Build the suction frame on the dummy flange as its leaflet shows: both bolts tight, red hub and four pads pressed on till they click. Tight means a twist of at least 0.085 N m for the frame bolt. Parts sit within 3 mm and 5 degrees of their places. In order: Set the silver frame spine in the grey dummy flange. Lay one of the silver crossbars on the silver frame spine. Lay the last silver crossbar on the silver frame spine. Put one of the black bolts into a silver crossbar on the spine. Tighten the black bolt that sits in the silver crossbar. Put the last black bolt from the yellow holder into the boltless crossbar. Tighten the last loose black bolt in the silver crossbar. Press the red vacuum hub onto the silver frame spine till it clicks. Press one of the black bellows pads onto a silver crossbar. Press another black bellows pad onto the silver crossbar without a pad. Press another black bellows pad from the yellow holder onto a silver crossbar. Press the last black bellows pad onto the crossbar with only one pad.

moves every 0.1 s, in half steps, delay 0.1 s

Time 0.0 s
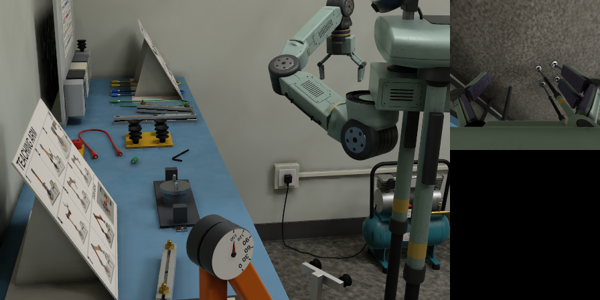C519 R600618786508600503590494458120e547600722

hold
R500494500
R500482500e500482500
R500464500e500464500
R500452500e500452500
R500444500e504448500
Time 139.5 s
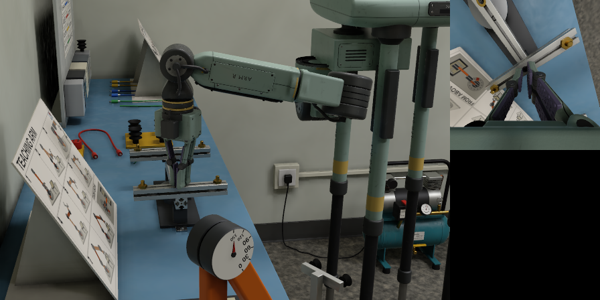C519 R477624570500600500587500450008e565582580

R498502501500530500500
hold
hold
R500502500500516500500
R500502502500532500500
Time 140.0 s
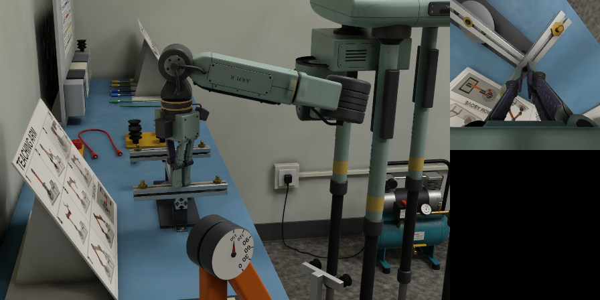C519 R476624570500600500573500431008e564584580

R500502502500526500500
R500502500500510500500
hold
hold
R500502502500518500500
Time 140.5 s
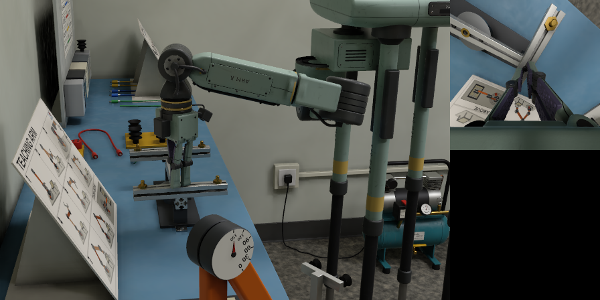C519 R476624570500600500562500421008e563585580

R500502502500532500500
R500502502500526500500
hold
hold
R500502500500500500515
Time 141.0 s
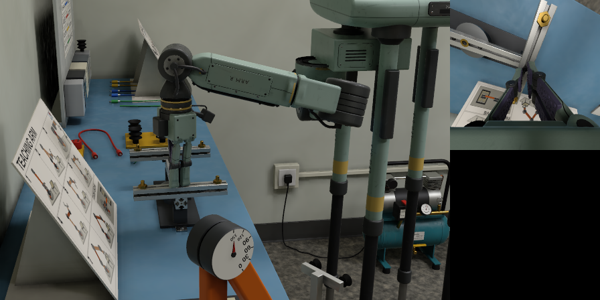C519 R476624571500600500549500413008e563585580

R500502500500500500511
hold
hold
hold
hold
R492468506500496502500
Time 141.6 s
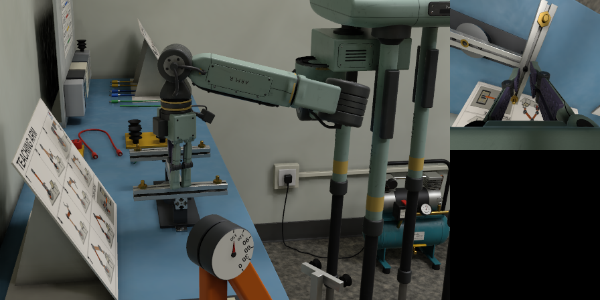C519 R476625571500600500549500413019e563585580

R481440518501488504529
R455450545502472509500
R433482566505458514500
R420502578507452516500e462492505
R418504579506450518500e459490507
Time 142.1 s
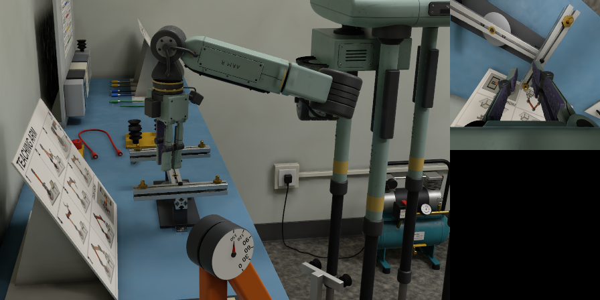C519 R468616579494600501564504423032e558581581

R418504579508450518500e455492508
R416506579510450517500
R418506579512452517500
R419504582512452517500
R421504582514450518500
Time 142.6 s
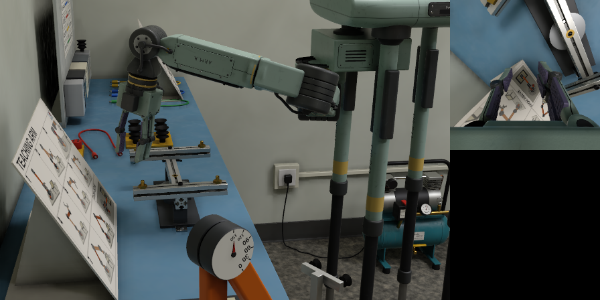C519 R446617599479598502589520459048e546579583

R422506586518450519500
R426506587520450519500
R429504590521450517500
R434502589523450518500
R434504595524450518500
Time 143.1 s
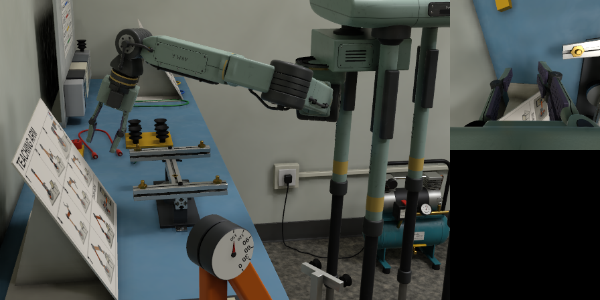C519 R427619621464593504593536505048e532578588

R440506599526450519500
R444506600528450519500
R449504601531450518500
R455504604533452518500
R458504607535452518500
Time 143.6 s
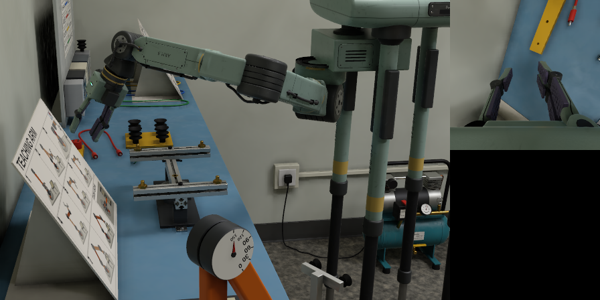C519 R412620646448586505574541553048e520576595

R462504608537454519500
R464504609539454517500
R467506607539456517500
R469512604541458516500
R472516594539462515500
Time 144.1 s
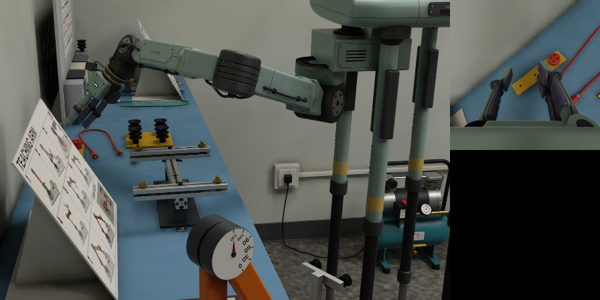C519 R402621674434575507539526588048e506575605

R477520573534468514500
R484522552528476511500
R492524525519484507500
R497524514513490505500
R499514504
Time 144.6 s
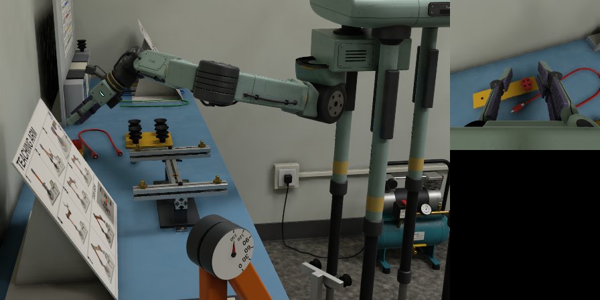C519 R397626691425566508513502599048e496583613

R500506500
hold
hold
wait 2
R499524498
R499550498
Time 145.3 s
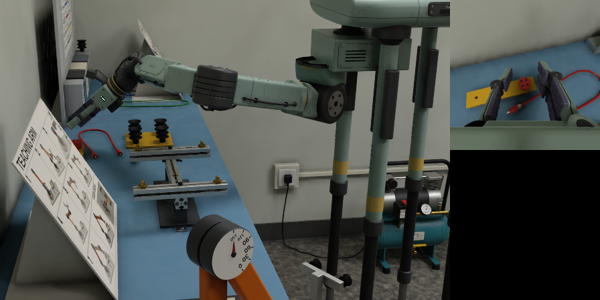C519 R397628692424564508511500599048e495585613

R500558498
R500544500
R500528500
R500520500
R500510500
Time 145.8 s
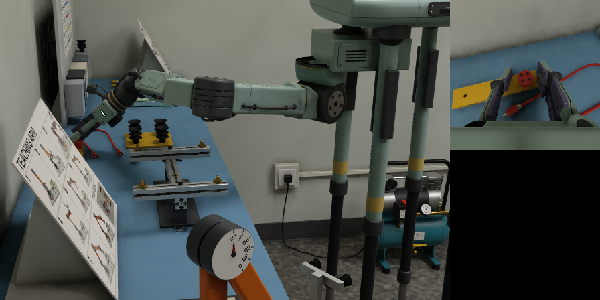C519 R397639691424564508511500599048e494591612

hold
hold
R500502500500498500472
hold
hold
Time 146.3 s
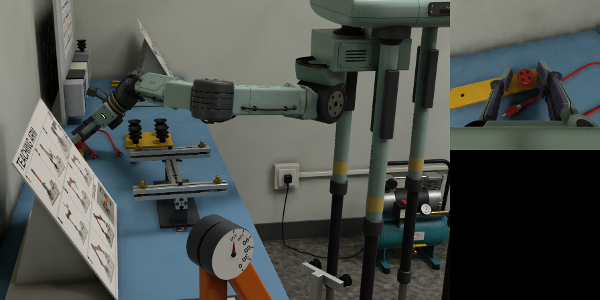C519 R397640691424564508510500599046e494592612

hold
hold
hold
hold
hold
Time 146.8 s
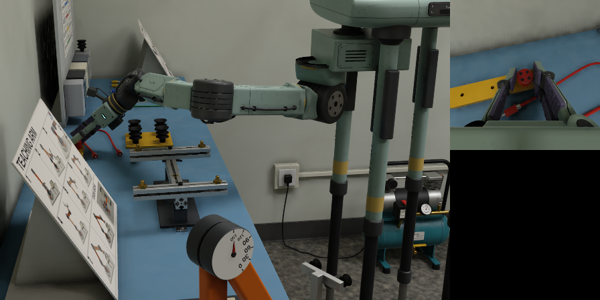C519 R397640691424564508510500599031e494592612

R500482500
R500460498
R500434492
R498418481e521452491
R496416464e528452484
R494420449
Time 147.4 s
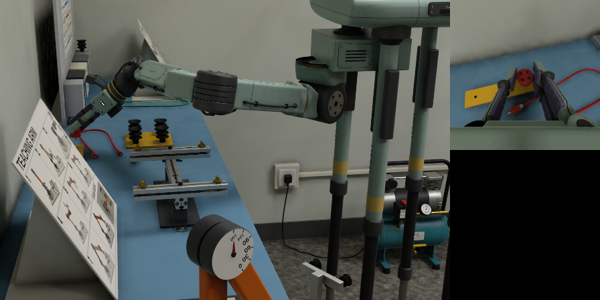C519 R397629690424564508510500599031e496586611

R495438452
R495454462
R497474479
hold
hold
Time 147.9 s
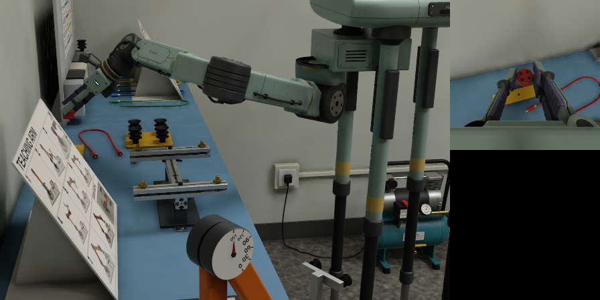C519 R395614679424564508510500599031e502579607

hold
B497502500
B490507500
B480514500
B469522500
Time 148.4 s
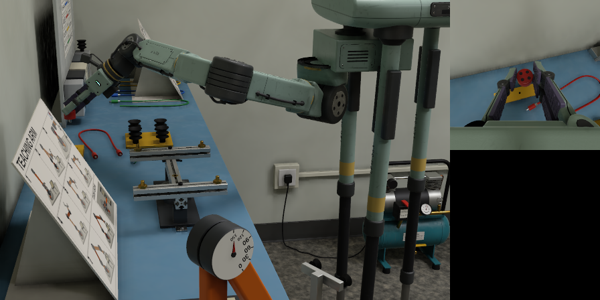C519 R398615678424565507510500599031e504579607

B459529500
B452534500
B448536501
B446538501
B446538500
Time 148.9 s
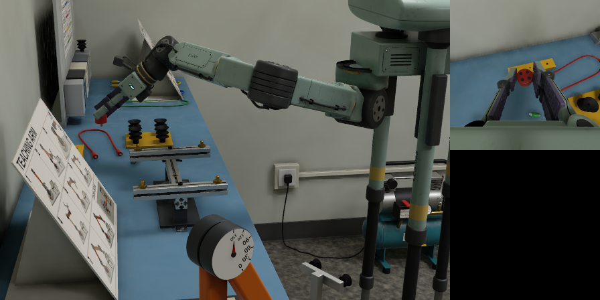C519 R423614665424564507510500600031e527579595

B448537500
B454533500
B460528500
B469522500
B480514501
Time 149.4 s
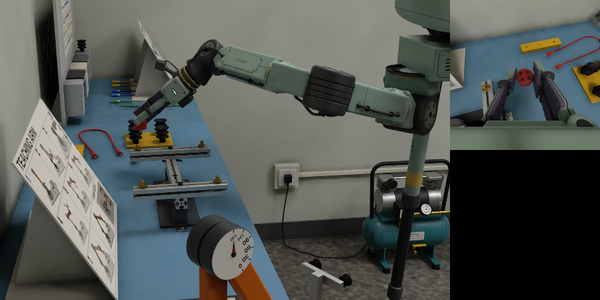C519 R450614652424564507510500600031e555579581

B490507500
hold
hold
hold
hold
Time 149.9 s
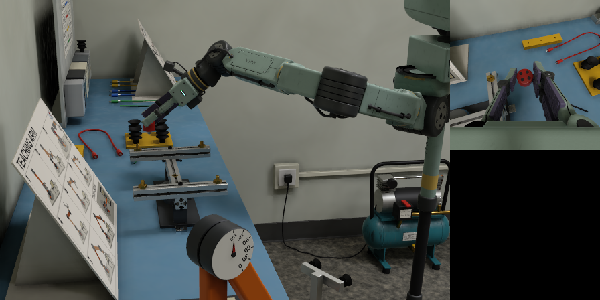C519 R454614650424564507510500600031e561579578

hold
hold
R517496461
R533492420
R543488397
R542490399
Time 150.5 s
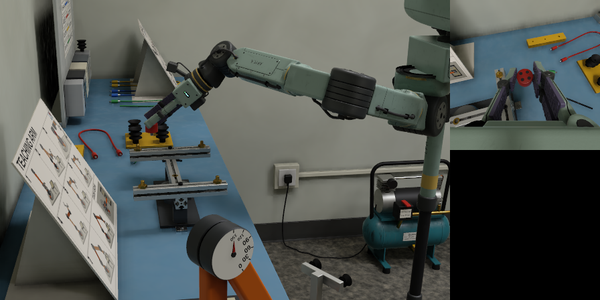C519 R457613642423564507510501600031e567579573

R541492399
R541492399
R542498399
R541506405
R533522420e565522470
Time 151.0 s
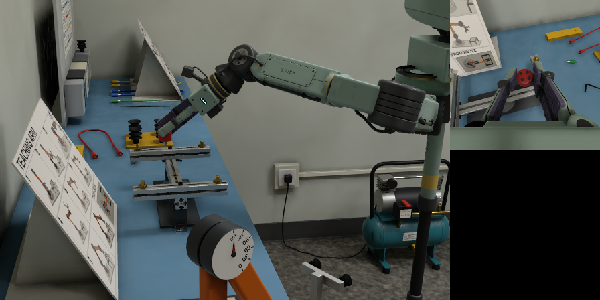C519 R468611616424564508510500600031e587583559

R525538438e553520478
R516544461e532524485
R507536481
R501528494
R500522498
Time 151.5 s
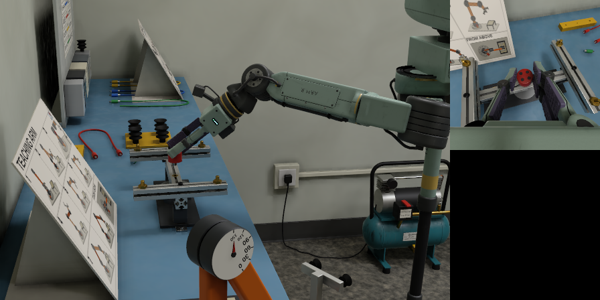C519 R474619602424564508510500599031e599589553

R500514498
R500510500
hold
hold
hold
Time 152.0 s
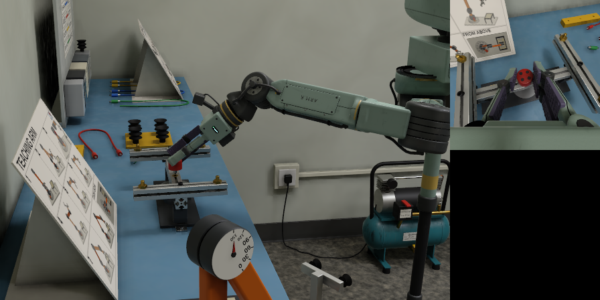C519 R474623602424564507510500600031e599591553

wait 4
R498502500
R498506500
R498510500
R500510500
R500510500
